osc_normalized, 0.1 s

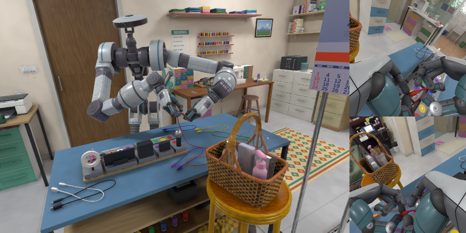R 556 375 210, -2 70 -71, 96 -20 -22, 9, tips 24 37 133, 26 79 135, 9 54 93. L 559 396 189, -28 -75 -60, -96 18 22, 0, tips 24 -44 133, 27 -69 136, 9 -56 79. Base. Camera 1573 432 576, -93 -9 -35, -8 100 -4

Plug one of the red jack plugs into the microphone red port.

[-0.001, 0.003, -0.002, 0.000, 0.000, 0.000, 0.85, 0.000, 0.000, 0.000, 0.000, 0.000, 0.000, 0.000, 0.000, 0.000, 0.000, 0.000, 0.000, 0.000, 0.000, 0.000, 1.00, 0.000, 0.000, 0.000, 0.000, 0.000, 0.000, 0.000, 0.000, 0.000, 0.000, 0.000, 0.000]
